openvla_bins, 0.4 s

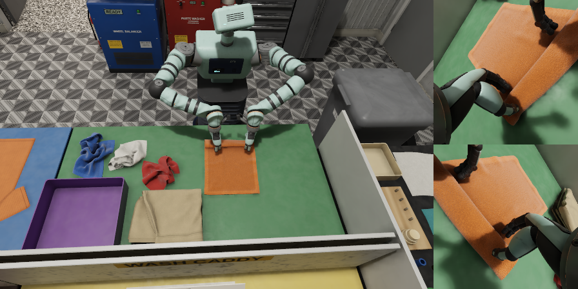R -3 -2 1374, -10 28 95, 16 95 -26, 37, tips 13 15 104, 18 64 105, 4 64 106. L 159 -5 1386, -3 28 96, 8 -96 28, 37, tips 12 -15 105, 18 -64 105, 4 -64 105. Base. Camera 1953, 5 -58 -81

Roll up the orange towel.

127 125 130 117 129 127 159 128 124 128 128 132 128 128 132 128 128 125 131 116 127 128 159 128 132 128 128 124 128 128 124 128 128 128 128
